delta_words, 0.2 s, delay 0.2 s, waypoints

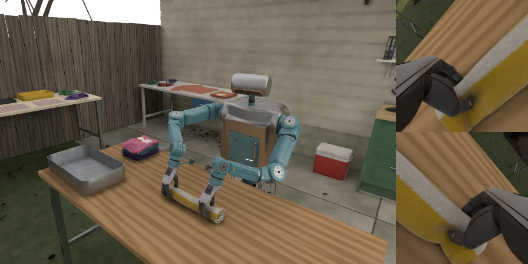R -114 738 1128, 15 97 20, -59 25 -76, 26, tips 17 28 123, 21 68 125, 4 70 124. L 65 739 984, 17 97 18, 64 -25 72, 23, tips 16 -30 123, 21 -67 125, 4 -69 124. Base. Camera 1576, 1 34 94, 100 -2 0

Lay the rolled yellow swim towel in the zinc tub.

R right 0 tipaway 0 close 18t499513497i500490498m500494499 L down 1 tipaway 0 close 17t501488497i499509498m500506499 B500500500
